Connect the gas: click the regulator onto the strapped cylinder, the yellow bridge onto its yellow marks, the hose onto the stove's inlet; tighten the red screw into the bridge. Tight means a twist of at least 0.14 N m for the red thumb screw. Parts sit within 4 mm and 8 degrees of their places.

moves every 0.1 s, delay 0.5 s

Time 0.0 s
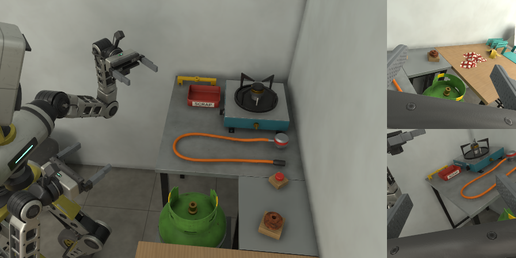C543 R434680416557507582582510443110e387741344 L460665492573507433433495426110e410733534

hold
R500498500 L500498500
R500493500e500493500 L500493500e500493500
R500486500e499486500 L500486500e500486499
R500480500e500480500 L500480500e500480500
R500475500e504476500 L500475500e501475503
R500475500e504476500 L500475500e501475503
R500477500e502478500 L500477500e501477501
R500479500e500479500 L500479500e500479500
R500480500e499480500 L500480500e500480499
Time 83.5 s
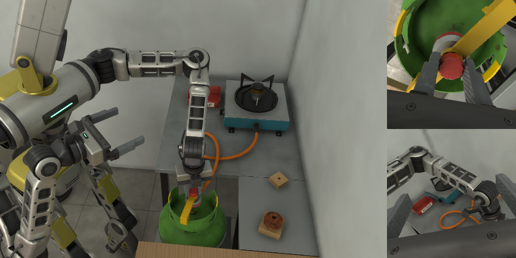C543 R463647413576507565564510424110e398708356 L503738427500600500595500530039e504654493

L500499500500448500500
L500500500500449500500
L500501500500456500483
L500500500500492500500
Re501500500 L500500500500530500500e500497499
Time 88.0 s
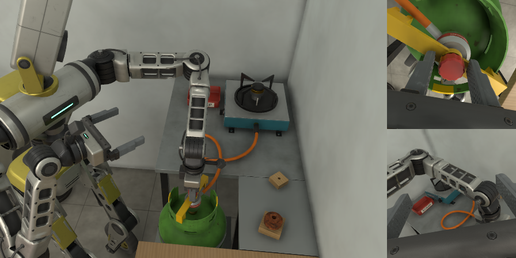C543 R463647413576507565564510424110e399709356 L503738427500600499498499400043e504656494

Re500499497 L500500499500552500500
L500500499500556500500
L500500500500556499500
L501500500499557499500
L500500500500558500500
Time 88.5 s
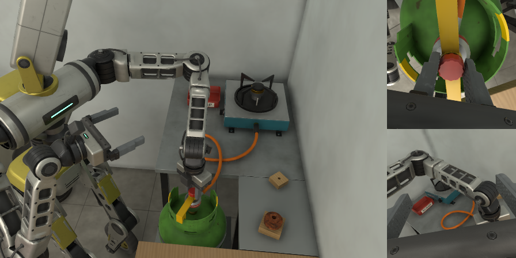C543 R463647413576507565564510424110e399708356 L503738427500600500567500426031e504657495

L500500500500557500500
L499500500500558500504
L500500501500558500500e501497498
L500500501500557500500
L500500501500558500500
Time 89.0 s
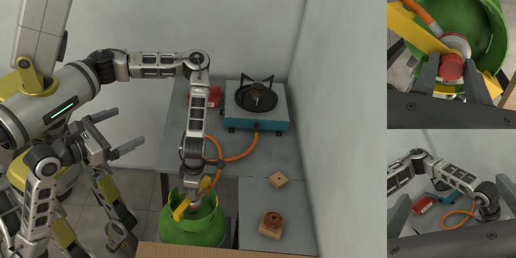C543 R463647413576507565564510424110e399708355 L503738427500600500475500403031e504656494

L501500501500557500500
L501501501500557499500
L501501501500558499500e501498499
L501500500500557500500
L501500499500558500500
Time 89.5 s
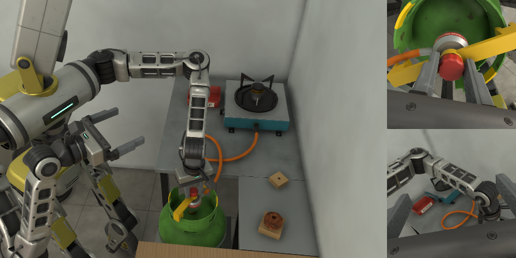C543 R463647413576507565564510424110e399708355 L503738427500600500404500473031e504655493

L501500500500557500500e499497500
L501500500499557499500
L500500499499558500500
L500500500500557500500
L500500500500558500500e500498498
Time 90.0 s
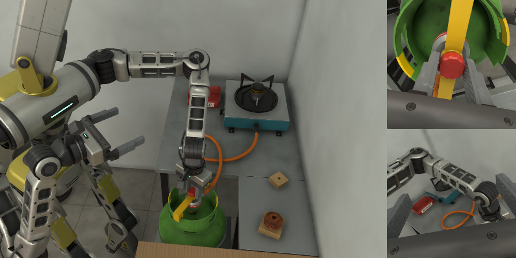C543 R463647413576507565564510424110e398708355 L503738427500600500428500570031e504655493

L499501500500558500500
L499501500500558499500
L500501501500557499500
L501500501500553500500e500498499
L500500501500535500500
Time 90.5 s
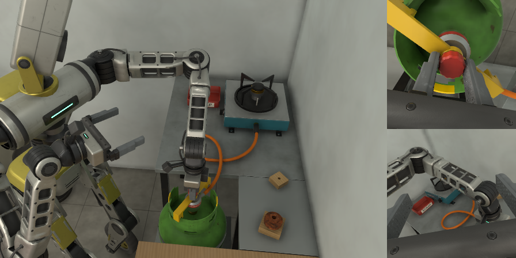C543 R463647413576507565564510424110e399708355 L503738427500600500524500597031e504654493

hold
L501501500500503500504
hold
hold
hold
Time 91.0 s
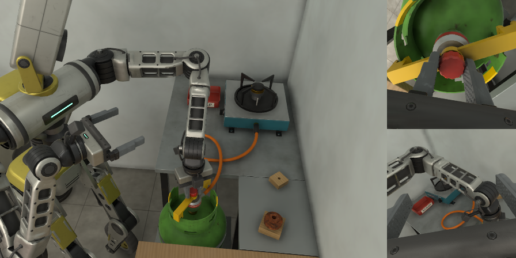C543 R463647413576507565564511424110e398708355 L503738427500600500595500530032e504654493

hold
L501500500500501500522
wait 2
L500500500
L500495500
L500486500
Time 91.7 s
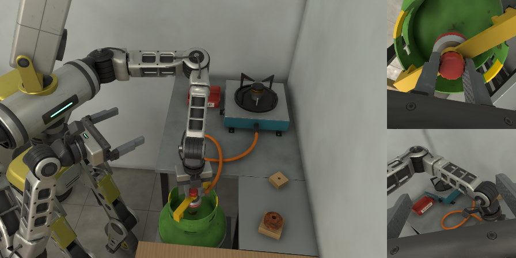C543 R463647413576507565564510424110e398708355 L503738427500600500598500519030e504653493

L498477502499500498500
L494471505496500495500
L490471508493500492500
L487476511492499490500
L486481512491499489500
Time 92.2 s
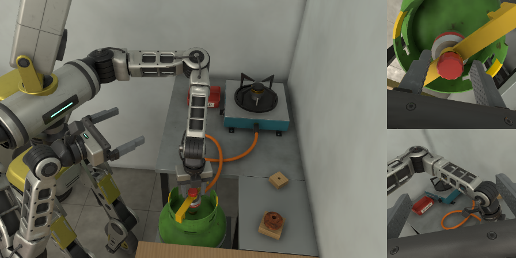C543 R463647413576507565564510424110e398708355 L503738427500600500598500518052e504653493

L487483512491500489500
L489486510492500491500
L491489507494500494500
L494494505497500496500e497496509
L498498502
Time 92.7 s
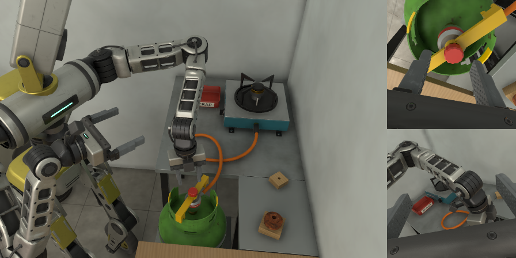C543 R463647413576507565564510424110e398708355 L499724430511599491598491519052e503647503

hold
hold
L500500500
L502502499501500502494
L505507496503500504500
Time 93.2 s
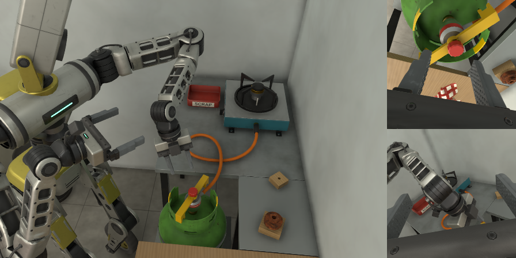C543 R463647413576507565564510424110e398708355 L494717435526594478595479521052e500645514

L508513492506500507500
L512518489508501510500
L514521488509501511500
L515521488510500512500
L513522489509500510500
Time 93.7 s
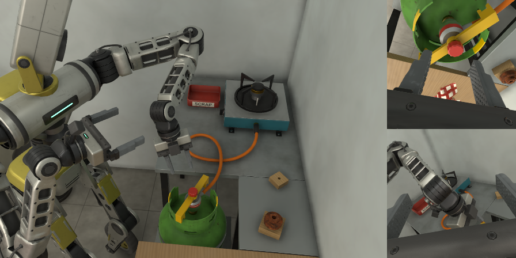C543 R463647413576507565564510424110e398708355 L494717435525594478596479521046e500645513

L509523492506500507500
L505523496504500504500
L502520498
L501514499
L500506500
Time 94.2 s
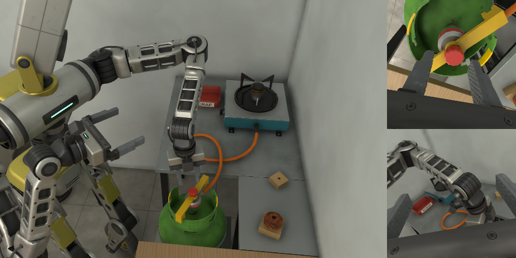C543 R463647413576507565564510424110e398708355 L501727429507600493598494518046e503647500

hold
hold
L500499500500500500476
hold
L501500500
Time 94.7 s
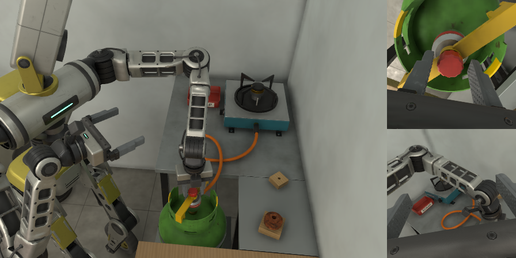C543 R463647413576507565564510424110e398708355 L503738427500600500598500518046e504653492

hold
hold
hold
L501495500
L500490500
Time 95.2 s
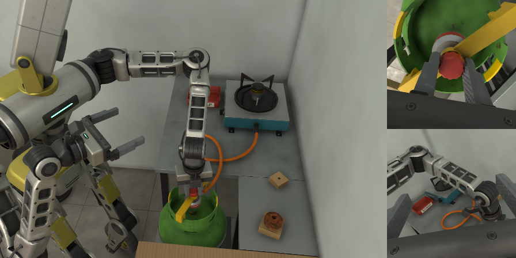C543 R463647413576507565564510424110e398708355 L503738427500600500598500518030e504653492

L500487500
L499489500500496500500
L500493500500477500500e500495501
Re501500499 L501497500500458500500e500496500
L500499500500449500500
L500500500500447500500
L500498500499447500500e500499500
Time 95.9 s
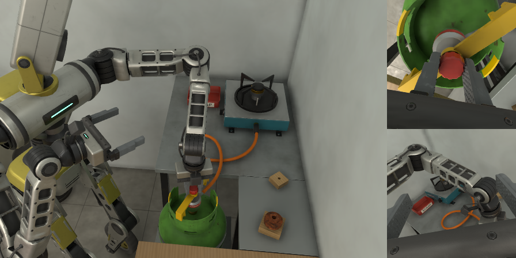C543 R463647413576507565564510424110e398708355 L503734427500600500598500519030e504652493

L500500500500447500500
L500500500500447500500
L500500500500447500500e500500500
L500499500500447500500
L500499500500451500500e500499499
